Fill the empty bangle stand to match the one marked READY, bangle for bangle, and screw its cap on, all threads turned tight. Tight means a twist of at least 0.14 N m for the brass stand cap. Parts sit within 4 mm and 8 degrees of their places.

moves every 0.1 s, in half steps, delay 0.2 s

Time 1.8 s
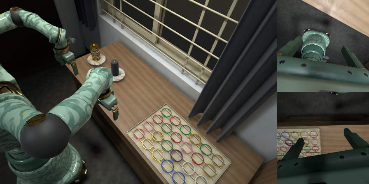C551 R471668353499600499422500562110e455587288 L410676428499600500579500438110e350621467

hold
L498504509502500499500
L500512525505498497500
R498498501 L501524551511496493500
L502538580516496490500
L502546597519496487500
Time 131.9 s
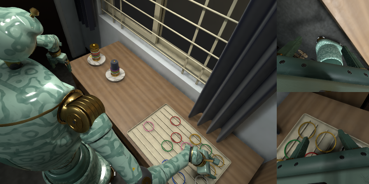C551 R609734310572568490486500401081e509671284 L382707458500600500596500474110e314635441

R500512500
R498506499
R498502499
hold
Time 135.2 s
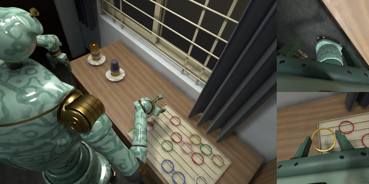C551 R542714393555568549567499426067e504682297 L382707458500600500596500474110e314635441

R428482587501474502500e496518571
R428482587501474502500e493516576
R428482587500474500500e491512577
R426482588500474500500e490508579
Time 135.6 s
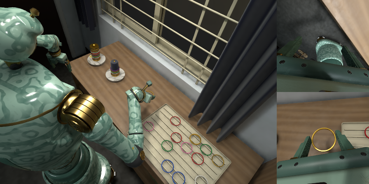C551 R524709415543568559582500442067e503687312 L382707458500600500596500474110e314635441

R426482588501474502500e488502580
R426480588502474501500e486498580
R428480587502474501500e484494581
R428482587501474502500e482490581
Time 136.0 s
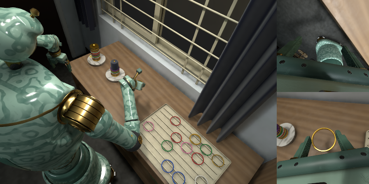C551 R509706435530568566591499459067e501689330 L382707458500600500596500474110e314635441

R428484587501474502500e480484582
R427484585500476500500
R427488585500476500500
R426492588501474502500
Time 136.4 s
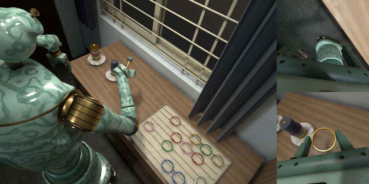C551 R493702455517568571597500478067e497687348 L382707458500600500596500474110e314635441

R427494585501474502500
R429498583502476501500e465464571
R440500570502480501500e464466559
R457502548501486502500e474472542
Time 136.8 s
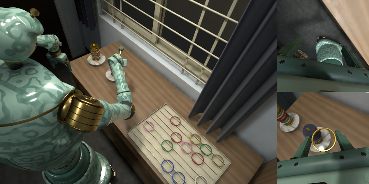C551 R479700472505569573600500494067e492680366 L382707458500600500596500474110e314635441

R478500526500492500500
R492500510
hold
R499502498501500502500
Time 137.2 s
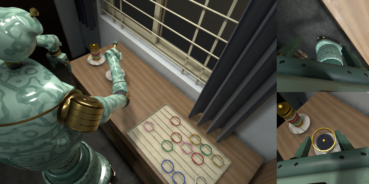C551 R467700486495568573600499508067e486673376 L382707458500600500596500474110e314635441

hold
hold
hold
hold
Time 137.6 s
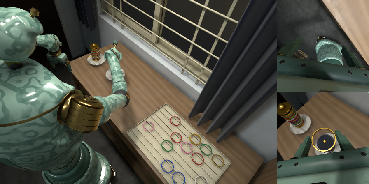C551 R467701486494568573600500508067e486673376 L382707458500600500596500474110e314635441

R501498498
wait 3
R499510498
R501522496
R501528496
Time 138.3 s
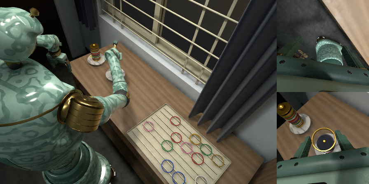C551 R467701486494568573600500508067e486673376 L382707458500600500596500474110e314635441

R501528498
R499522498
R499518498
R499520498
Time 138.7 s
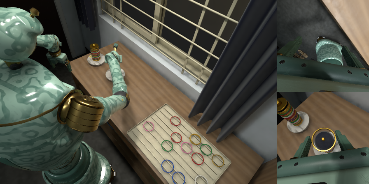C551 R467706485494568573600500508067e486675375 L382707458500600500596500474110e314635441

R500524500
R500538500
R499550498
R499544498
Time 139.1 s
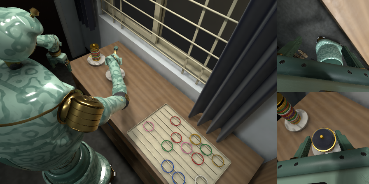C551 R467711485494568573600500508067e485675374 L382707458500600500596500474110e314635441

R499530498500500500514
R499514498
hold
hold
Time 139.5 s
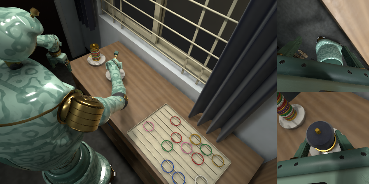C551 R467721485494568573600500508073e484676374 L382707458500600500596500474110e314635441

R499496498
R501490487
R503480470
R507466447e524532450
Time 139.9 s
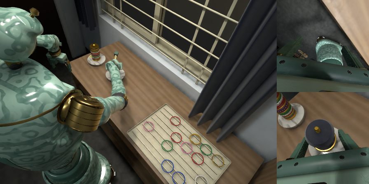C551 R467721485494568573600500508081e484676374 L382707458500600500596500474110e314635441

R512454429
R524452419500508500500
R538454418500518500500
R550460423500528500500e510528437
